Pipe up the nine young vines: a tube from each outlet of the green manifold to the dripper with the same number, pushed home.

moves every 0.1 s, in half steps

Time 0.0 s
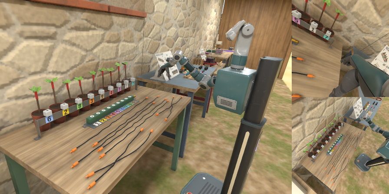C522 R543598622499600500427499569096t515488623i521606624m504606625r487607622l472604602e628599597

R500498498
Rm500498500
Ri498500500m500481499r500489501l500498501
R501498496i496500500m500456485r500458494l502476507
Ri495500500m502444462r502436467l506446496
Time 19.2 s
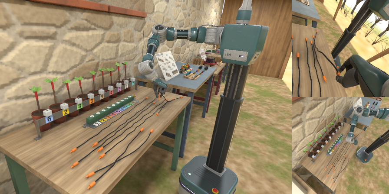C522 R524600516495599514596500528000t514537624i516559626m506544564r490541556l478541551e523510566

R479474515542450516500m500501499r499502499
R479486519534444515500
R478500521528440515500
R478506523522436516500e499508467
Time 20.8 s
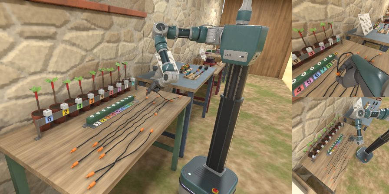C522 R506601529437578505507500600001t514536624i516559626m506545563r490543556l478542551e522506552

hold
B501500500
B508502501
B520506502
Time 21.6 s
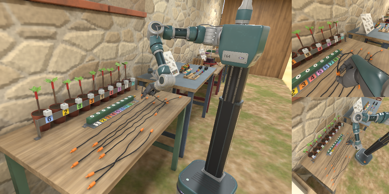C522 R499601513437578504506500600001t514537625i516560626m506545563r490543556l478542551e514507536

B524507503
B511503501
hold
hold
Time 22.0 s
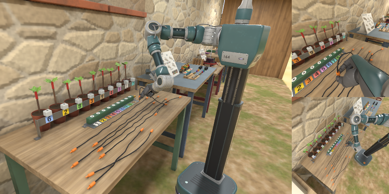C522 R496601507437578504506500600001t514537625i516560626m506545563r490543556l478542551e511506530

hold
hold
hold
hold
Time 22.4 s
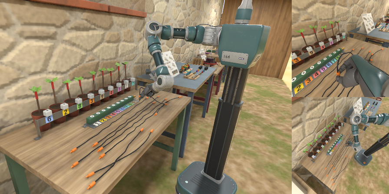C522 R496601507437578504506500600001t514537625i516560626m506545563r490543556l478542551e511507530

hold
hold
hold
hold
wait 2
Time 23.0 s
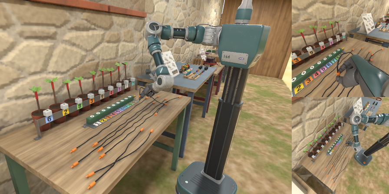C522 R496601507437578504506500600001t514537625i516560626m506545563r490543556l478542551e511507530

hold
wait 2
R491504508e498512519
R477508517e498522537
R455518530
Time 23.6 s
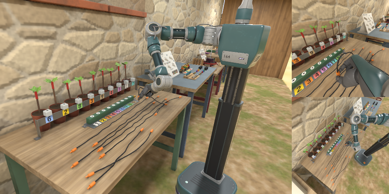C522 R494602508437578504506500600001t514537625i516559626m506545563r490543556l478542551e511509534

R439524539t502509497
R426528548
R423528551500502502500t502511497i501489497e512560587
R421528551t501512496i501487496e516572589
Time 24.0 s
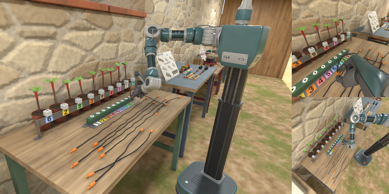C522 R478608516437578504506500600001t515537624i516560626m506545563r490543556l478542551e512515544

R419528562t502514495i502485495e515550560
R422528549498500502500t502516494i503484494e510528527
R431526543t502517494i503482493e504520509
R448520533t502518493i503481492e502512502
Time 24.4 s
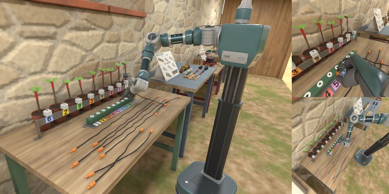C522 R462615528437577505508500600000t515537624i517559626m506545563r490543556l478542551e514522553

R468512521
R486504511i503481493
Rt501513496i501486496
Rt501508497i501491497
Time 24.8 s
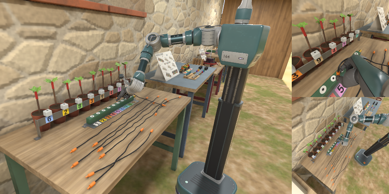C522 R457616531437577505507500600000t515537624i516559626m506545563r490543556l478542551e514523553

hold
Rt501509498i502490497
hold
hold
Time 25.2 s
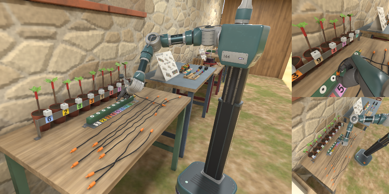C522 R457616531436577505507500600001t515537625i516560626m506545563r490543556l478542551e514523553

hold
hold
hold
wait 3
R486508501501500494500
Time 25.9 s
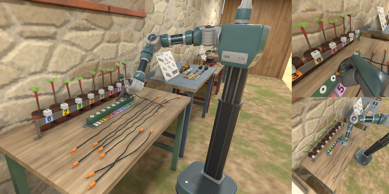C522 R457616531436577505507500600001t515537625i516560626m506545563r490543556l478542551e514523553

R467518501500500488500
R467518501500500488500
R480512502498500492500
R492508502t501510497i501489497
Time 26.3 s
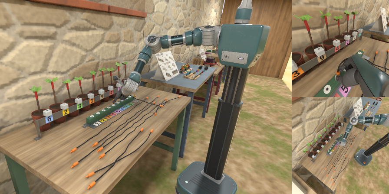C522 R451620531443582504507500600001t515537625i516560626m506545563r490543556l478542551e514525549

R500506502
R504506499
R502506500
R502506500
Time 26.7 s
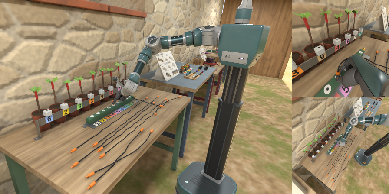C522 R450622531443582504507500600000t515537625i516560626m506545563r490543556l478542551e514526548

R504504499502500500500
R504502499
Rt501511496i502488496
Rt501513495i502486495
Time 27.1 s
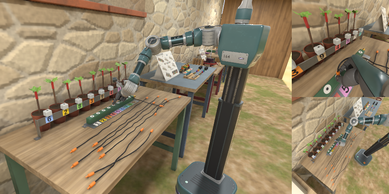C522 R451623531443582505507499600000t515537625i516560626m506545563r490543556l478542551e514527547

Rt501515495i503484494
Rt501517494i503483494
Rt502521492i504479492
R504500497t503528488i505472487
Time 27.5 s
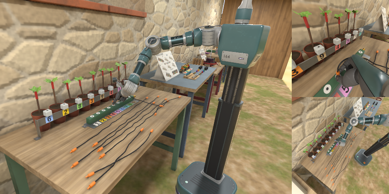C522 R451623531443582505507499600000t515537625i516559626m506545563r490543556l478542551e514527547

R504502497
R504504497t503526489i503474488
R506506499t503528488i505471487
R506510499
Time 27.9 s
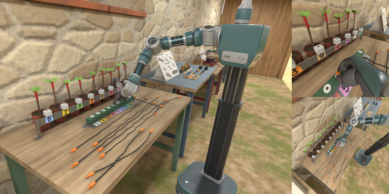C522 R451623531443582505507499600000t515538624i516559626m506545563r490543556l478542551e514527547

R506512499
hold
hold
R502502498
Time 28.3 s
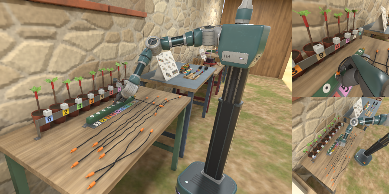C522 R451624531442582505507499600000t515538625i516559626m506545563r490543556l478542551e514528546

R500498498
hold
R502498498
hold
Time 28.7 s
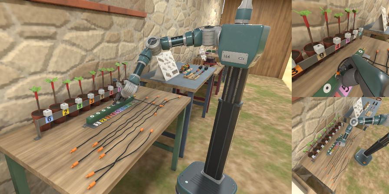C522 R451624531443582505507499600000t515538624i516559626m506545563r490543556l478542551e514528547

hold
Rt502514495i503484495
R502496500498500498500t501500500i500499500
R502494500497500496500t500499500i500501500
R500492500498500492500t500498500i499501500
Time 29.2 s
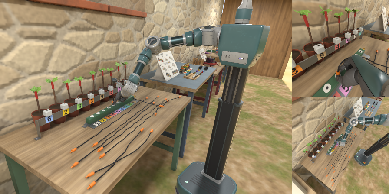C522 R451623531444583504507500600001t515537625i516562627m506545563r490543556l478542551e514527547

R498486500500500480500t500498499i500501499
R496478503499500465500t500497500i500501499
R495474505496500452500t500493500i499505499m500498503r500499504l501498502
R491472506495500446500i499505499m500498505l501497503
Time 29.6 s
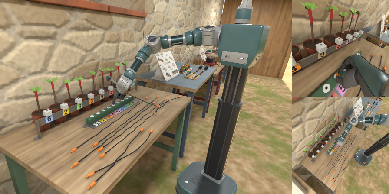C522 R450620531464593503507500600005t515534624i516564626m506545563r490543556l478541551e513525548

R491478504495500448500i499503499m500499508r500498507l501498505
R494486501497500456500l500499504
R500492502499500474500i500499499m500500503r500500503
Ri500498500m500500502r500500502l500500502
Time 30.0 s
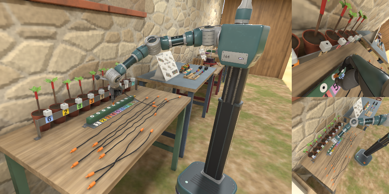C522 R449618531493600500508500600010t515530624i515567625m506543570r490541563l479539556e513526542

Ri500498500m500500502r500500502
Ri500498500l501500502
R502498500i500498500m500500502r500500502
Ri500498500m500500502l500500502
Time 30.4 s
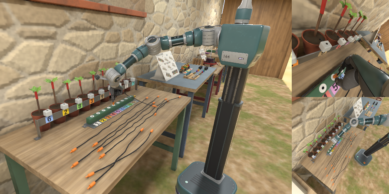C522 R450618532494600500508500600009t515529624i515565625m507543572r490541565l479539559e513526542

Rt500505500i500496500r500499501l500500501
R502498502
R500498502t500505500i500496500
Rt500505500i500496501
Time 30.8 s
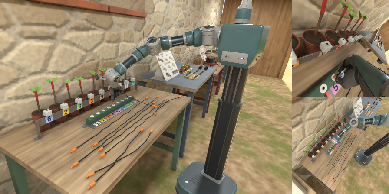C522 R449618532494600500508500600003t515534625i515561625m507543574r490540566l478539559e513527541

Rt500505500
Rt500505500i501495500
R504500499t500505500i501493500
Rt500506500i501493500
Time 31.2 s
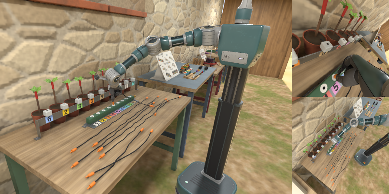C522 R449618532494600500508500600000t515538625i516557626m507543574r490540566l478539559e513527541

R504506501t500507500i501493499
R504512501
R504514501t500507497i501491497
Rt501510496i502487496m500500498r500501498l501501498
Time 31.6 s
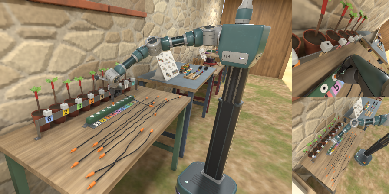C522 R449618532494600500508500600000t515540626i516556627m507543574r490540566l478539559e513528540

Rt501512496i503485495m500500497r500500497
R506512499m500500497l501500497
Rm500500497r500500497l500500498
Ri501486495m500500497r500500497l500500498
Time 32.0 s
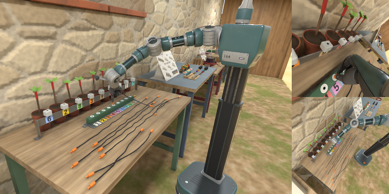C522 R449618532494600500508500600000t516540626i518555627m507543571r490540563l479539557e513528540

Rl500501498
R506514499m500501498r500501498
R510516498
R511520496
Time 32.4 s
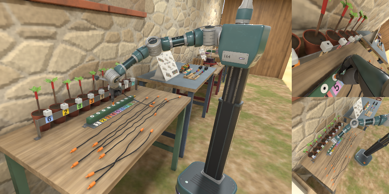C522 R449618532493600501508500600000t515540626i516555627m507544568r490541560l479540555e513528540

R509524496
R509526496
R509526496
R508522498
